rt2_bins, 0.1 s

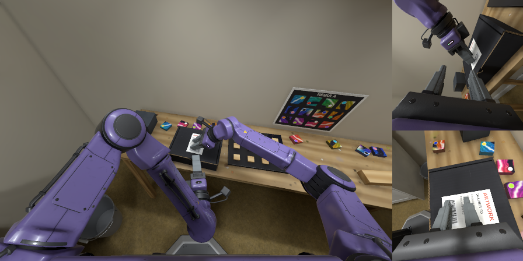R 540 6 84, 17 62 -76, 97 -26 1, 28. L 408 0 146, 99 8 -13, -13 -1 -99, 50. Base. Head 0 50. Camera 126 -1 679, 64 0 -77, 0 -100 0

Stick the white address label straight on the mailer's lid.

0 128 128 129 128 128 128 179 128 128 128 128 128 128 119 128 128 128 128 128
